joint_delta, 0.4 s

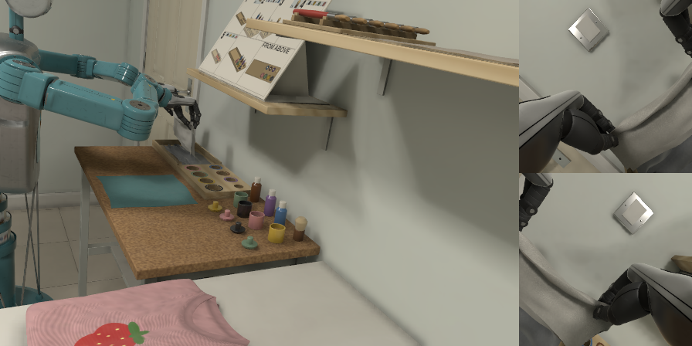R joints 87 28 -77 106 17 -81 75, 637 -82 162, 47 0 -88, 88 0 47, 0, tips 15 37 126, 19 50 125, 5 48 126. L joints 91 34 -81 109 20 -78 78, 637 109 164, 47 -1 -88, -88 0 -47, 0, tips 15 -36 125, 21 -50 125, 4 -50 126. Torso joints 239. Base. Camera 5 -1597 563, 50 81 -32, 87 -48 15

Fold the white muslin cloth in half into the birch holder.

R513455499366507585470500t503521492i501488496m500493496 L505472503377511587461500t502480493i498513495m501506496 T499
